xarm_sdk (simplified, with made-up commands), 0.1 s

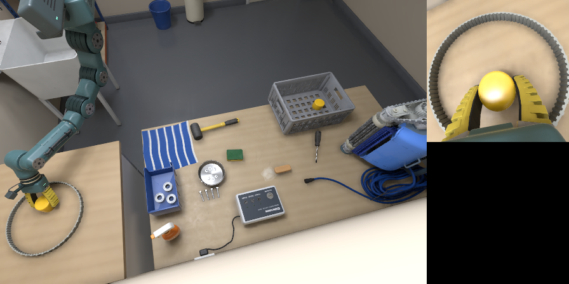R 542 -326 239, 53 -11 -84, -19 -98 0, 61. Base. Camera 890 332 1169, -45 11 -89, 24 97 0
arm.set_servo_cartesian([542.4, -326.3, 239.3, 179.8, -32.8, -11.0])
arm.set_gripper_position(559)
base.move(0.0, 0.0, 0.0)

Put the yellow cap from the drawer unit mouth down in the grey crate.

arm.set_servo_cartesian([540.3, -321.5, 253.8, 179.8, -32.8, -10.5])
arm.set_gripper_position(520)
base.move(0.0, 0.1, 0.0)
